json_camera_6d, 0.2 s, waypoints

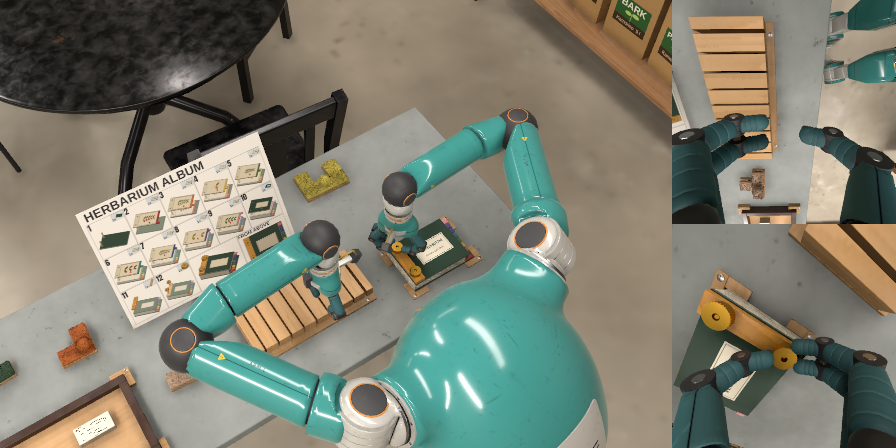R 139 58 1849, 4 55 83, -94 -27 23, 17, tips 0 -18 129, 12 15 131, -12 16 131. L -19 159 1658, 4 56 83, 48 72 -50, 30, tips 0 24 130, 12 -23 130, -12 -23 131. Base. Camera 1620, -3 -55 -83
{"right": {"position": [0.139, 0.058, 1.849], "rotation": [-0.350, 0.791, -0.502, -0.936, -0.270, 0.226], "gripper": 0.017, "thumb": [0.000, -0.018, 0.129], "index": [0.012, 0.015, 0.131], "middle": [-0.012, 0.016, 0.131]}, "left": {"position": [-0.019, 0.159, 1.658], "rotation": [0.875, -0.419, 0.242, 0.483, 0.717, -0.504], "gripper": 0.030, "thumb": [0.000, 0.024, 0.130], "index": [0.012, -0.023, 0.130], "middle": [-0.012, -0.023, 0.131]}, "base": [0.000, 0.000, 0.000]}

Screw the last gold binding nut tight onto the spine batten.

{"right": {"position": [0.139, 0.058, 1.849], "rotation": [-0.736, 0.580, -0.348, -0.675, -0.596, 0.435], "gripper": 0.002, "thumb": [0.000, -0.011, 0.125], "index": [0.012, 0.009, 0.128], "middle": [-0.012, 0.009, 0.128]}, "left": {"position": [-0.019, 0.159, 1.658], "rotation": [0.875, -0.419, 0.242, 0.482, 0.717, -0.504], "gripper": 0.030, "thumb": [0.000, 0.024, 0.130], "index": [0.012, -0.023, 0.130], "middle": [-0.012, -0.023, 0.131]}, "base": [0.000, 0.000, 0.000]}
